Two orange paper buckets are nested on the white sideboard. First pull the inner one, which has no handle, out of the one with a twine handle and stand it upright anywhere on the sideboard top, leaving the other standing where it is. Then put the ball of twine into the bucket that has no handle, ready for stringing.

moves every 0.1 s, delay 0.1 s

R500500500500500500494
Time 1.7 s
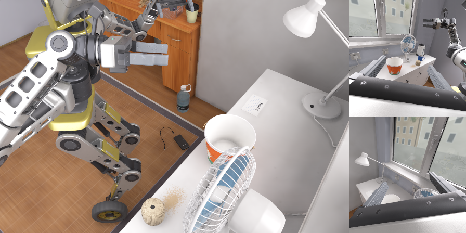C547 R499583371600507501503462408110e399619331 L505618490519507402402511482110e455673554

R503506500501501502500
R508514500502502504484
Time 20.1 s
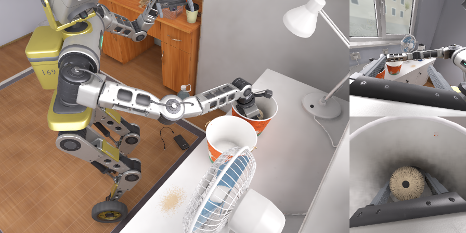C547 R587707434544589510521500402086e499653396 L505618491519507402402511482110e455673554

R500498500
R500491500
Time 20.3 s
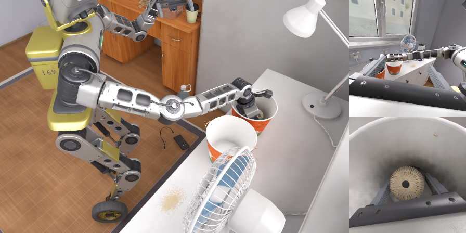C547 R587707434544590510521500402086e499653396 L505618491519507402402511482110e455673554

R500482500
R500471500
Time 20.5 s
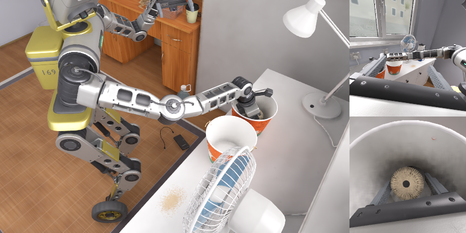C547 R587705434544589510521500402086e499652396 L505618491519507402402511482110e455673554

R499462501
R496456500
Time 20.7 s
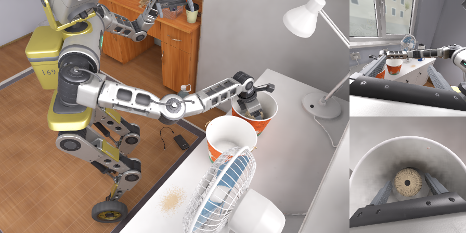C547 R587697434544589510521500402086e500650394 L505618491519507402402511482110e455673554

R493454499
R489454497
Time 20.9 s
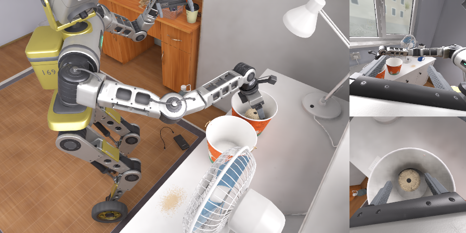C547 R586688434544589510521500402086e501647392 L505618491519507402402511482110e455673554

R485456497500500500509e500490486
R478459495500500499500
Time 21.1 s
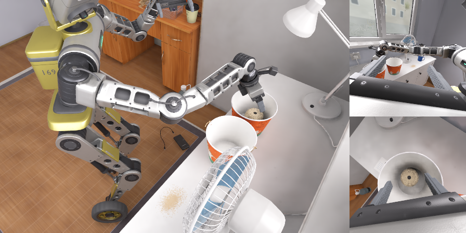C547 R583677433544589509521500402087e501644389 L505618491519507402402511482110e455673554

R472464494500500498510
R469471494501500497500
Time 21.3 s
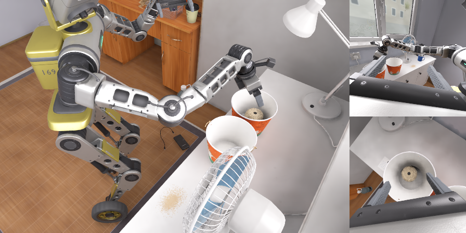C547 R578669432545589510521500402105e501642385 L505618491519507402402511482110e455673554

R470478494501500497505
R476486495
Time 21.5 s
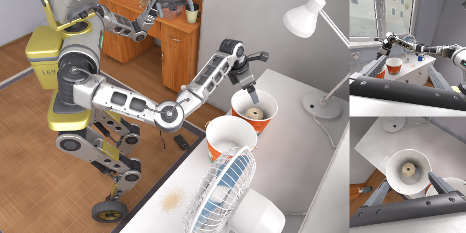C547 R571663431548587510521500402110e499642378 L505618491519507402402511482110e455673554

R484491497500500499500
R492496499
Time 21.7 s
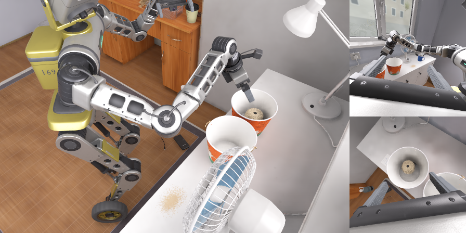C547 R567660429549587510521500402110e498642374 L505618490519507402402511482110e455673554

hold
hold
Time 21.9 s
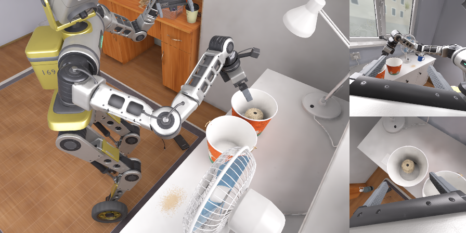C547 R566659429549586510521500402110e497642373 L505618491519507402402511482110e455673554

hold
hold
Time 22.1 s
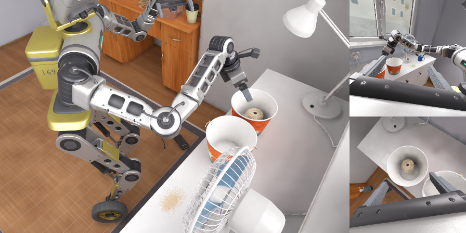C547 R566659429549586510521500402110e497642373 L505618490519507402402511482110e455673554

hold
hold
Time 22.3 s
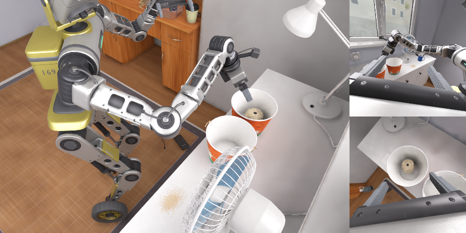C547 R566659429549587510521500402110e497642373 L505618490519507402402511482110e455673554

hold
hold
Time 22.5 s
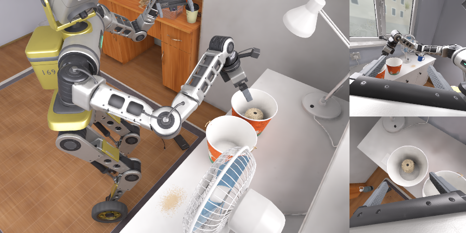C547 R566659429549587510521500402110e497642373 L505618490519507402402511482110e455673554

hold
hold
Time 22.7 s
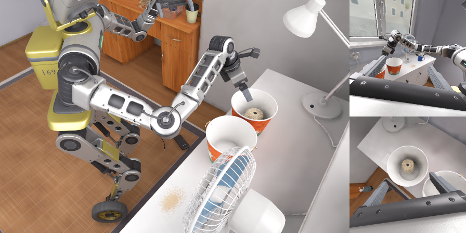C547 R566659429549587510521500402110e497642373 L505618491519507402402511482110e455673554

done
